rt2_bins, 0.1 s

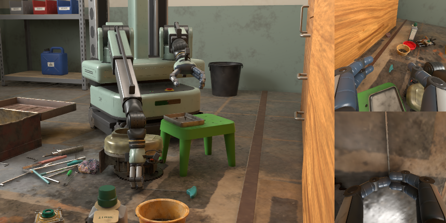R 728 -352 6, 27 -9 -96, 77 -58 27, 0, tips 0 -8 129, 12 6 130, -12 5 130. L 664 -110 363, 83 -31 -47, -35 -94 0, 75, tips 0 47 146, 12 -45 147, -12 -45 147. Camera 1989 -900 585, -87 45 -21, 46 89 0

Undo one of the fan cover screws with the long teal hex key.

0 128 126 129 127 129 129 255 128 128 128 128 128 128 128 128 128 128 128 128 128 128 128 102 128 128 128 128 128 128 128 128 128
